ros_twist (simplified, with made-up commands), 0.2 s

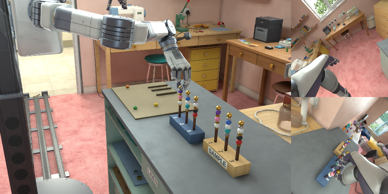R 522 -414 173, 0 0 -100, 16 -99 0, 12, tips 15 33 125, 24 58 125, 6 62 126, -10 42 56, -22 42 51. L 500 375 384, 0 0 -100, -96 -29 0, 96, tips 15 12 123, 21 -106 124, 4 -106 125, -13 -107 122, -28 -104 102. Base. Camera -22 -1452 591, 33 87 -37, 93 -36 0

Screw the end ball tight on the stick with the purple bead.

right_twist: {linear: {x: 0.000, y: 0.001, z: 0.002}, angular: {x: 0.00, y: 0.01, z: 2.00}}
right_gripper: {position: 0.024}
right_thumb: {thumb_x: 0.000, thumb_y: -0.019, thumb_z: 0.000}
right_index: {index_x: 0.000, index_y: 0.022, index_z: 0.000}
right_middle: {middle_x: 0.001, middle_y: 0.014, middle_z: 0.000}
right_ring: {ring_x: 0.001, ring_y: -0.007, ring_z: 0.021}
right_little: {little_x: 0.000, little_y: -0.005, little_z: 0.013}
left_twist: {linear: {x: 0.000, y: 0.000, z: 0.000}, angular: {x: 0.00, y: 0.00, z: 0.00}}
left_gripper: {position: 0.096}
left_thumb: {thumb_x: 0.000, thumb_y: 0.000, thumb_z: 0.000}
left_index: {index_x: 0.000, index_y: 0.000, index_z: 0.000}
left_middle: {middle_x: 0.000, middle_y: 0.000, middle_z: 0.000}
left_ring: {ring_x: 0.000, ring_y: 0.000, ring_z: 0.000}
left_little: {little_x: 0.000, little_y: 0.000, little_z: 0.000}
cmd_vel: {linear: {x: 0.000, y: 0.000}, angular: {z: 0.00}}
